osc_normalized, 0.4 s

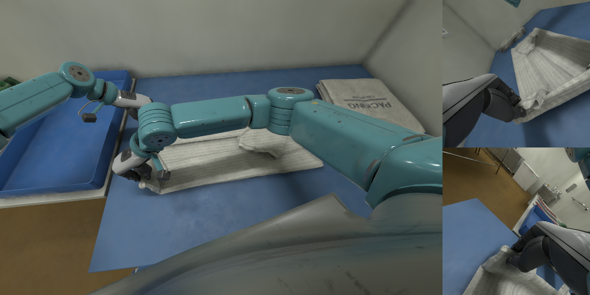R 388 127 80, 0 0 -100, 22 98 0, 2, tips 15 34 125, 21 50 125, 5 51 126. L 592 80 78, 0 -5 -100, -4 100 -5, 0, tips 15 -35 125, 22 -51 126, 3 -50 125. Base. Head -20 58. Camera 140 -24 529, 50 -18 -85, -34 -94 0

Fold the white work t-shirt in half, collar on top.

[-0.029, -0.160, 0.068, 0.000, 0.000, 0.000, 1.00, 0.000, 0.000, 0.000, 0.000, 0.000, 0.000, 0.000, 0.000, 0.000, -0.030, -0.149, 0.065, -0.016, -0.006, 0.019, 1.00, 0.000, 0.000, 0.000, 0.000, 0.000, 0.000, 0.000, 0.000, 0.000, 0.000, 0.000, 0.000, 0.000, 0.000]
